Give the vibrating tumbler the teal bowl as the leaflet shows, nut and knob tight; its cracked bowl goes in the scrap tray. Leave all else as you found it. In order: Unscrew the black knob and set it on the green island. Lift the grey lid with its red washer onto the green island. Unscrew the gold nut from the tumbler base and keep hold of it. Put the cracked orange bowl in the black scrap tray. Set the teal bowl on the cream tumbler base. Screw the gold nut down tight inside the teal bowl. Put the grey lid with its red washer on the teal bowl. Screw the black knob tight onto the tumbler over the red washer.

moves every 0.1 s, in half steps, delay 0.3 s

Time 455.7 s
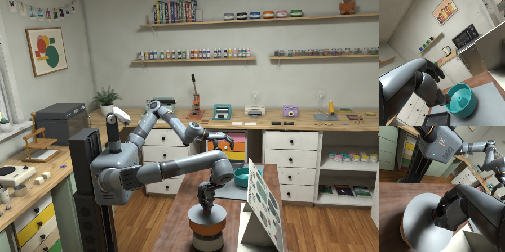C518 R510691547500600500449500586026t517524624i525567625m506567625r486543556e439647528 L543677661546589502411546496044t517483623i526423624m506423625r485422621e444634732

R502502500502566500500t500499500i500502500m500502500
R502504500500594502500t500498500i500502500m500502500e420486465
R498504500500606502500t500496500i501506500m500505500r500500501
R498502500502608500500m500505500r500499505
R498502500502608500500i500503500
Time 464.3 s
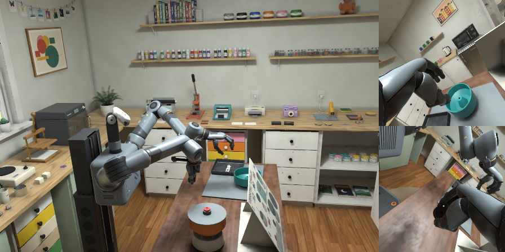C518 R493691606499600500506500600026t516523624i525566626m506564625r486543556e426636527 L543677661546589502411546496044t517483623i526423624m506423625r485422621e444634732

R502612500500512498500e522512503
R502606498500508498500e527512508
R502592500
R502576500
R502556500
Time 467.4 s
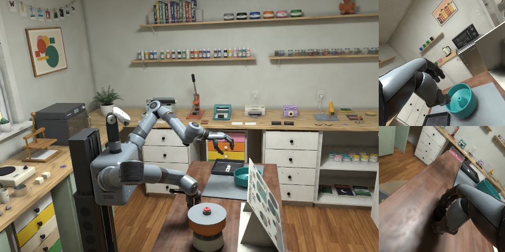C518 R492736612500600501522499598048t517514623i527581624m506577624r487540566e438642530 L543677661546589502411546496044t517483623i526423624m506423625r485422621e444634732

R500470500500504500500t499487501e482480500
R500452500500510500500t500495500
R500442502500518500500
R500444502500528500500
R500448502500534500500e455446516
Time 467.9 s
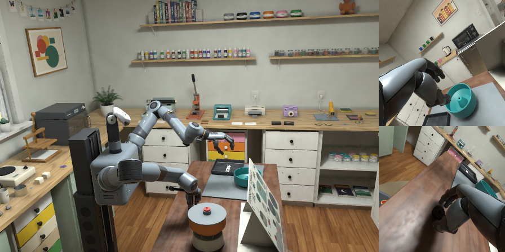C518 R492731611500600501524499597049t517513624i527580624m506580625r487540567e436641530 L544677661546589502411546496044t517483623i526423624m506423625r485422621e444634732

R500448502500536500500e452442524
R500448502500536500500e452444528
R500448502500536500500e452450526
R500450502500536500500e455460520
R500450502500536502500e458472513
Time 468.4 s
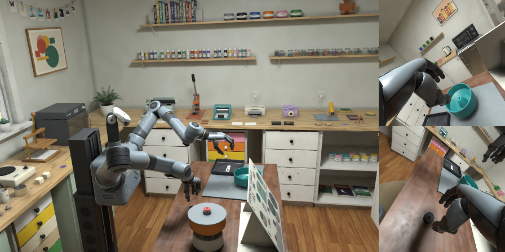C518 R492716611500600501550499586050t517513624i527580624m506580625r487540567e425629533 L544677661546589502411546496044t517483623i526423624m506423625r485422621e444634732

R500450500500538502500e461480507
R500450502500538500500e464488501
R500452500500536500500e468494496
R501454494500536500500e475500491
R504460484502536500500e480506485
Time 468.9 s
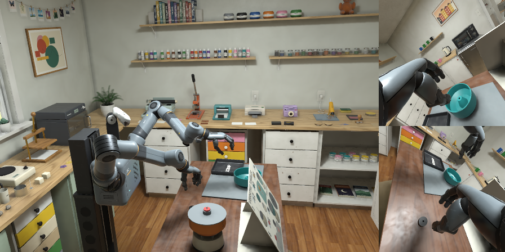C518 R492701611500600500577500564050t517513624i527580624m506580625r487540567e414619538 L544677661546589502411546496044t517483623i526423624m506423625r485422621e444634732

R508466473502536502500e482512481
R512474457500536502500e485522474
R514484443498536502500e490532466
R517490432500538500500e493542459
R521496420500538500500e496550455
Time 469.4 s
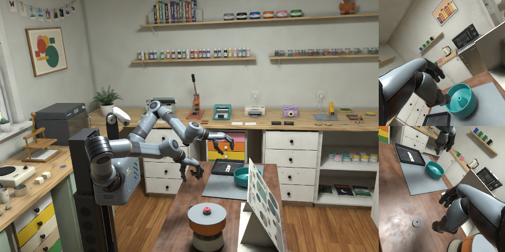C518 R493689607500600501594500535050t517513624i527580624m506580625r487540567e408619535 L543677661546589502411546496044t517483623i526423624m506423625r485422621e444634732

R522500414498536502500e498552457
R522502412498536502500e496544467
R523500416500536502500
R523500416500538500500e494526483
R521500416498536500500
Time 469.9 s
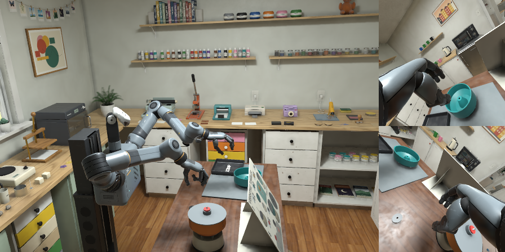C518 R499687587500600501600500501050t517513624i527580624m506580625r487540567e406632524 L543677661546589502411546496044t517483623i526423624m506423625r485422621e444634732

R521500416498536502500
R521500416500536502500
R521500418500536500500
R520500426498532500500
R516502438498528500500
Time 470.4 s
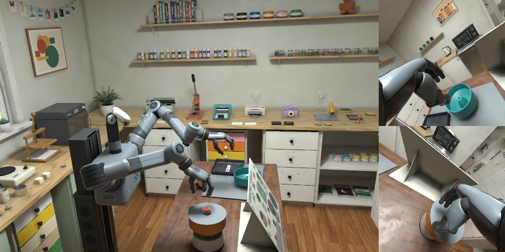C518 R505686564500600501595501468050t517513624i527580624m506580625r487540567e405638519 L543677661546589502411546496044t517483623i526423624m506423625r485422621e444634732

R512508455498520500500
R507518477498510500500
R503518490498504500500
R500514498500502500500
hold
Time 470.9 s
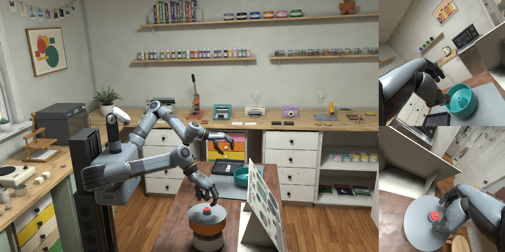C518 R510686548500600501584500446050t517513624i527580624m506580625r487540567e406640519 L544677661546589502411546496044t517483623i526423624m506423625r485422621e444634732

hold
hold
R502510502t500502500m500499500
R502518502t500507499i500497500m500497499r500500499
R500528500t500503500i500498500m500498500r500499500
R500532500t500504500i500498500m500498500r500500499
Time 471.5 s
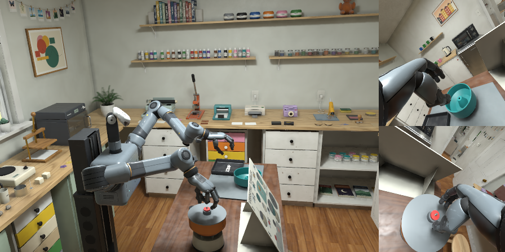C518 R510688547500600501583500445050t517513624i527580624m506580625r487540567e406641518 L544677661546589502411546496044t517483623i526423624m506423625r485422621e444634732

R500532500t500509500i500495500m500495500r500500498
R500528502t500502500i500499500m500499500r500501500
R500524502t500497500r500500501
R502518500t500494500
R502512500t500496500
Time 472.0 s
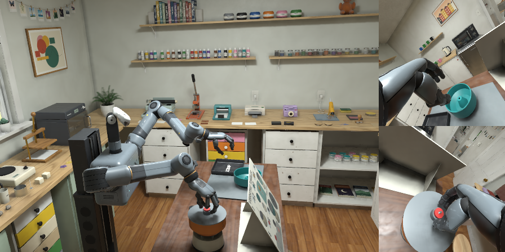C518 R510694547500600501583500445040t517520623i526577624m506577624r487540566e406642518 L544677661546589502411546496044t517483623i526423624m506423625r485422621e444634732

R500510500
hold
Rm500501501
Rm500502501
Rt500498501i500501501
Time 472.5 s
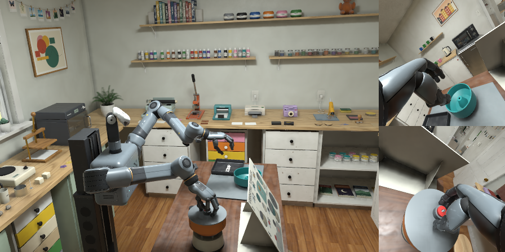C518 R510697547501600501583500445042t517518623i526576624m506576624r487540566e407643517 L543676661546589502411546496044t517483623i526423624m506423625r485422621e444634732

Rt500501501i500498501m500499501
Rt500504500i500495500m500496500
R500510500500500502500t500505500i499494500m500495500
Ri499493500m500495500
Rt500505500i499494500m500495500
Rt500505500i499493500m500495500
Rt500500499i499492499m500495500
Ri500497499m500495500
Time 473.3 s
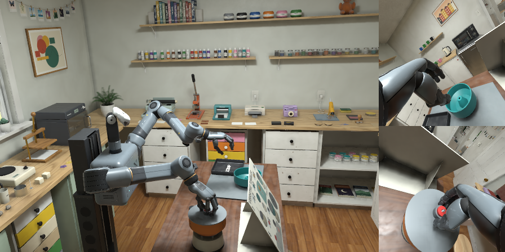C518 R510697547501600501583500445033t517521624i526572625m506571625r487540566e407643517 L543677661546589502411546496044t517483623i526423624m506423625r485422621e444634732

Rt500507499i500495499m500498499
Rt501519497i499492498m500496498r500500498
Rt503528493i499488497m500492497r500500497
Rt503528492i499485496m500490496
Rt503527491i499484495m500488495r500500497
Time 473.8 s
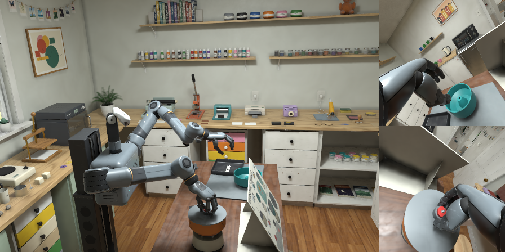C518 R510697547501600501583500445029t517521623i525568625m506566624r487540566e407643517 L543677661546589502411546496044t517483623i526423624m506423625r485422621e444634732

R502502498r500500497
R500492498
R502478498t504524493i499486496m500490496r500500497
R500466500t503519495i499488497m500492497
R500462502t503522494i499487497m500491497r500501497
R500466502t503525493i499485496m500490496
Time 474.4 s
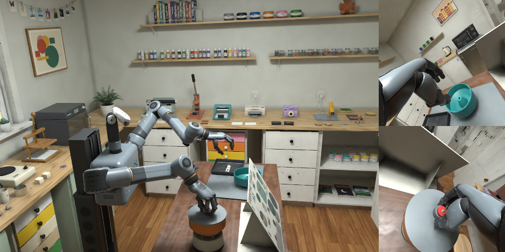C518 R510697547500600501583500445026t516524623i525568625m506566624r487540561e407643517 L544677661546589502411546496044t517483623i526423624m506423625r485422621e444634732

R503468508t502519495i499488497m500492497r500501498
R506468519500502500500t502520494i499487496r500501499
R510474546500504500500t503523494i499486496m500491497r500501499
R516482573500506500500t503526492i499485495m500489496r500501499
R522490592500508500500t503527492i499484496e552450545
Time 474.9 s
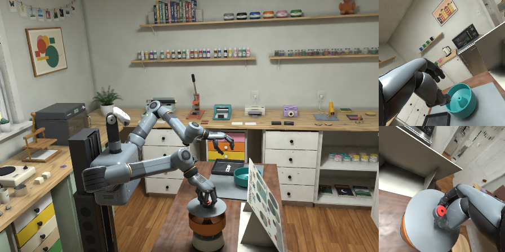C518 R510688548500600501583500445026t517524623i525568625m506566624r487541558e406641518 L544677661546589502411546496044t517483623i526423624m506423625r485422621e444634732

R525496598500508500500e559448554
R525500602498506500500e561454559
R523504602500506500500e562462563
R523508602500506500500e562468567
R523516598500508500500e561476569
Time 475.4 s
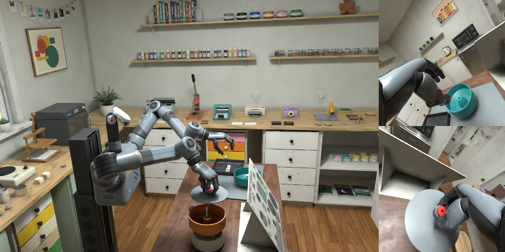C518 R514683567500600501580501440026t517524623i525568625m506566624r486543556e418631527 L544677661546589502411546496044t517483623i526423624m506423625r485422621e444634731

R521542584500508500500e557488560
R516570563500506498500e550502547
R509592536500504498500e541514528
R504602513e535522513
R502606500500502500500e533526506
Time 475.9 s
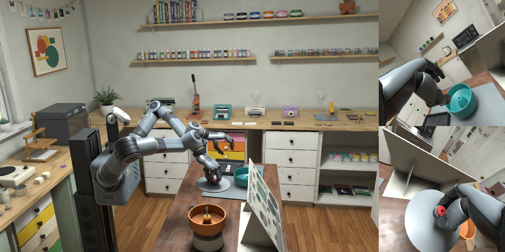C518 R519688592499600500576501435026t517524624i525568626m506566624r486543556e434624545 L544677661546589502411546496044t517483623i526423624m506423625r485422621e444634732

R500606498500504500500e535528507
R500600500e533528508
R502590500e529528508
R500574500e524526505
R500556500e518520504
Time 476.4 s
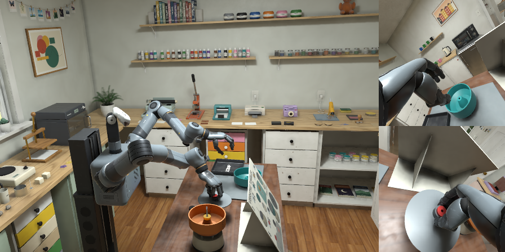C518 R520714597499600500573501432026t517524624i525568626m506566624r486543556e446630550 L544676661546589502411546496044t517483623i526423624m506423625r485422621e444634732

R500536500500500498500e510510503
R500524500
R500516500
R500508500
R500504500
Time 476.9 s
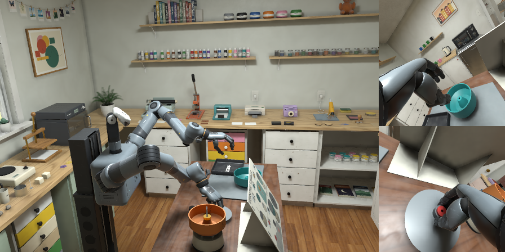C518 R520732597500600500573501432026t517524624i525568626m506566624r486543556e452637552 L544677661546589502411546496044t517483623i526423624m506423625r485422621e444634732

hold
hold
R500504500
R500506500
R500508500
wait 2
Rt502520495i499487497m500492497
Rt501507499i500496499m500497499
Rt500499500i500501500m500501500
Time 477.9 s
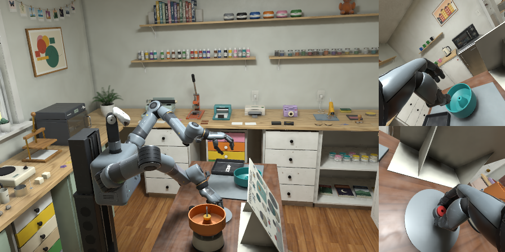C518 R520734597501600501573500432027t517523624i525568626m506566624r486543556e453638552 L543677661546589502411546496044t517483623i526423624m506423625r485422621e444634732

Rt500499500i500502500m500501500
Rt500498500i500502500m500502500
Rt500498500i500502500m500502500
Rt500495500i501507500m500506500r500499502
Rt500491500i501511499m500509500r500499505
Rt500490500i501511499m500507500r500498506
R500508500r500498506
R500506500t500493500i500499500r500499505
R500496500r500500504
R498482502t500499500i500498500
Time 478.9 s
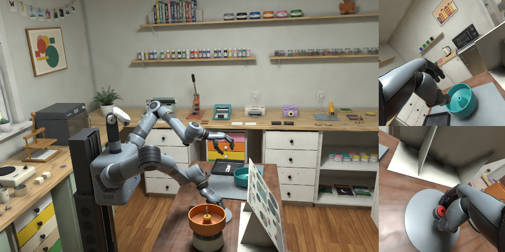C518 R520734597500600501573500432043t517517623i526579625m506576625r487541561e453638552 L543677661546589502411546496044t517483623i526423624m506423625r485422621e444634732

R500456502500506500500t500506500m500499500
R498432502500512500500t501515499i500496500m500495499r500500499
R498414500500522500500t500501500i500500501m500499500r500500501e474460511
R498408500500532502500t500499500i500499500m500502500r500500501e477460519
R500404502500536502500r500500501e481464524
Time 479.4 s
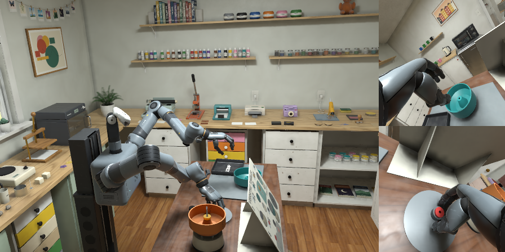C518 R520729597500600501572501431048t517513623i526579624m506577625r487540566e451636552 L544677661546589502411546496044t517483623i526423624m506423625r485422621e444634732

R500404502500538502500e485468524
R498406500500538502500e487472524
R497414494500538502500e489476525
R496428483500538500500e489480519
R494446473500538500500e490486511
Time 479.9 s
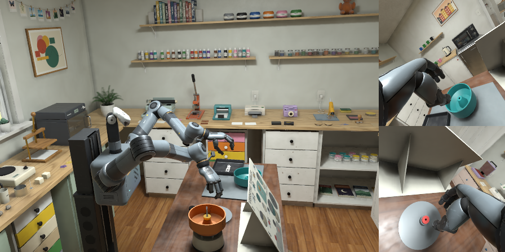C518 R520704597500600501550500413043t517517623i526577625m506577624r487540567e446627556 L544677661546589502411546496044t517483623i526423624m506423625r485422621e444634732

R491468460500536502500e490492501
R489484448500536502500e491496493
R486494440500538502500e490498487
R486498438500538502500
R484502435500538502500
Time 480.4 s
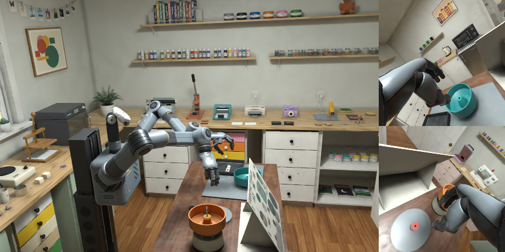C518 R519686591500600501517501402044t517517623i526577624m506577624r487540567e443623559 L543677661546589502411546496044t517483623i526423624m506423625r485422621e444634732

R484504435500538500500
R486502436500536500500
R486502436500536502500
R486502438500536502500
R484502437500538502500e491502489
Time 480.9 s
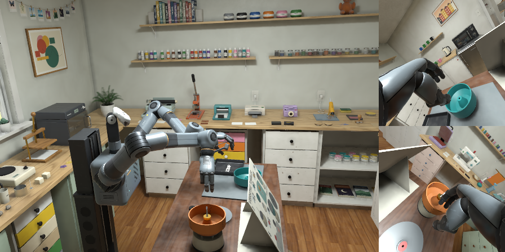C518 R515685574500600501482501402044t517517623i526577624m506577624r487540567e441623554 L544677661546589502411546496044t517483623i526423624m506423625r485422621e444634732

R484502437498538502500e493502489
R486502440498534500500e494504487
R489504446500530500500e496506485
R492508457500526500500e499506490
R494514473500516502500
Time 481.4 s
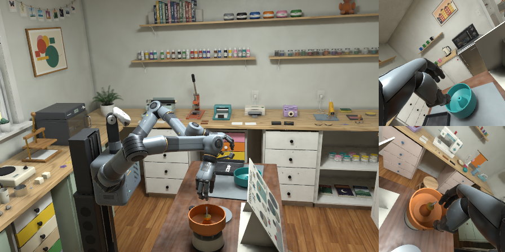C518 R512685557500600501449501414044t517517623i526577624m506577624r487540567e439625549 L544677661546589502411546496044t517483623i526423624m506423625r485422621e444634732

R497518490500508502500
R500516498
R500512500
hold
hold
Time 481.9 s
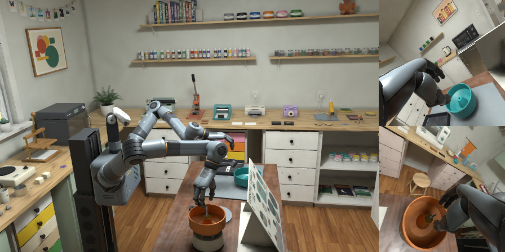C518 R510687547500600501433500425044t517517623i526577624m506577624r487540567e439627546 L544677661546589502411546496044t517483623i526423624m506423625r485422621e444634732

hold
hold
R502512502t500501500
R500524502t500508500i500497500m500497500r500500499
R500538500t500502500i500498500m500498500r500500499
R500544498498500498500t500506500i500497500m500497500
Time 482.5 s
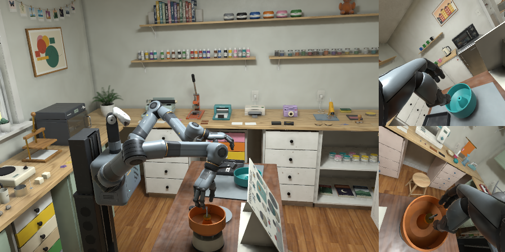C518 R510688547500600501433500425044t517517623i526577624m506577624r487540567e439627546 L544677661546589502411546496044t517483623i526423624m506423625r485422621e444634732

R500546500t500498500i500499500r500500501
R500544500r500500501
R502538502
R502532500t500499500
R500526500
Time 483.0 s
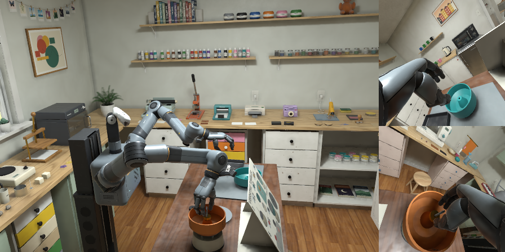C518 R510698547500600500434500425036t517521623i526574624m506574624r487540567e441629545 L544677661546589502411546496044t517483623i526423624m506423625r485422621e444634732

R500520500
R500514502
R500510502
hold
hold
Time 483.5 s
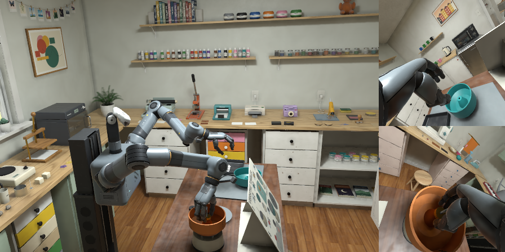C518 R510705547500600500434500425038t517519623i526574624m506574624r487540567e442632544 L544677661546589502411546496044t517483623i526423624m506423625r485422621e444634732

hold
Rt500505500i500496500m500495500
hold
Ri500496500m500495500
Rt500499500i500496500m500495500
Ri500496500m500495500
Ri500496500m500495500
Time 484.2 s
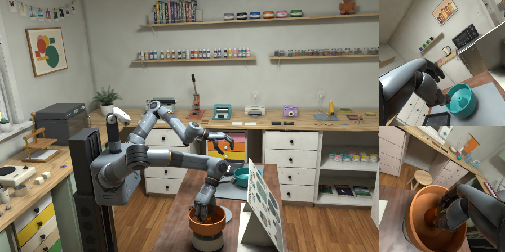C518 R510706547500600500434500425031t517522623i526571624m506570624r487540567e443632544 L544677661546589502411546496044t517483623i526423624m506423625r485422621e444634732

Ri500496500m500498500
Ri500496500m500501500
Ri500498500
Rt501510498i500496499m500495498r500500499
Rt501517497i499493498m500491497r500500497
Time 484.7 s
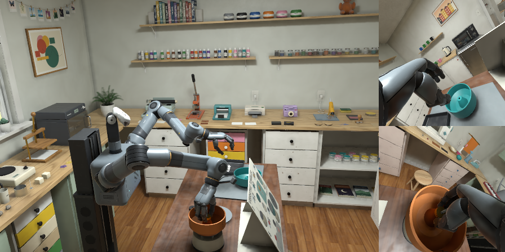C518 R510706547500600500434500425027t517521624i525565625m506565625r487540567e443632544 L543677661546589502411546496044t517483623i526423624m506423625r485422621e444634732

Rt501513498i500494498m500493498
R500502500500484500500t501515497i499493498m500492498r500500497
R500502500500458500500t501517495i499491497m500491496r500500497e479486491
R500502500498432500500t501518495m500490496r500500497
R500504500498412500500r500500497
R500504500500400500500t501519495i499490497r500500497e434508439
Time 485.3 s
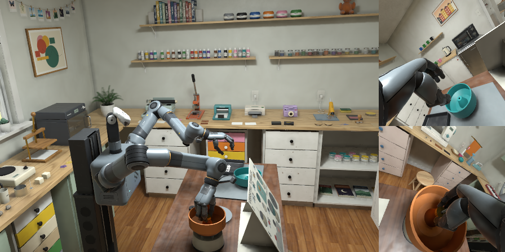C518 R510706547500600500440500420023t517525623i525564624m506564625r487540563e442632543 L544677661546589502411546496044t517483623i526423624m506423625r485422621e444634732

R500504500500396498500t501522493i499489496m500489495e424530423
R500504498500394498500t502525492i499488496m500487495r500501497e418548418
R500504498500394498500t502526492i499487496
R500504500500396498500
R500506500500396500500t502526491i499488496m500487494r500501499
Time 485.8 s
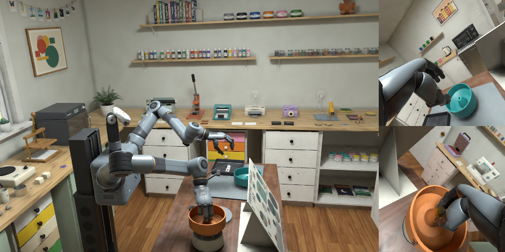C518 R510706547500600500522500403022t517525623i525564624m506564624r487540559e428633531 L544677661546589502411546496044t517483623i526423624m506423625r485422621e444634732

R500506498500396500500
R500506498500394500500
R500506498500398498500
R500506498502408498500
R500506498502416500500
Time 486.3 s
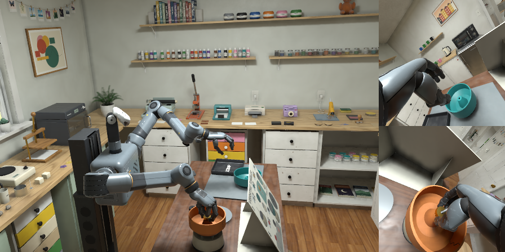C518 R510706548499600500593500464021t517525623i525564624m506564624r487542557e407646516 L543677661546589502411546496044t517483623i526423624m506423625r485422621e444634732

R500506498502416500500
R502506498502416500500
R502504498500412500500e546498504
R502504498500406500500
R502504500502398500500
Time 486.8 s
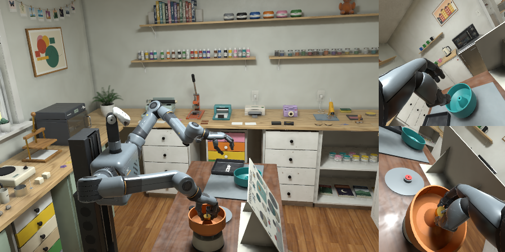C518 R510706548500600499589500545021t518526623i525564624m506564624r487542557e401650514 L543677661546589502411546496044t517483623i526423624m506423625r485422621e444634732

R502502500502396502500
R502502500502396502500
R502502500500396500500e598506535
R502502500500402500500
R504502501500416502500t500525492r500501500
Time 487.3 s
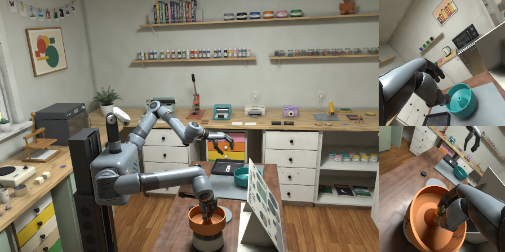C518 R510706548501600499520501598021t518526623i525564624m506564624r487542557e418650517 L543677661546589502411546496044t517483623i526423624m506423625r485422621e444634732

R504502501500440502500
R502502502500472502500
hold
hold
R504502503
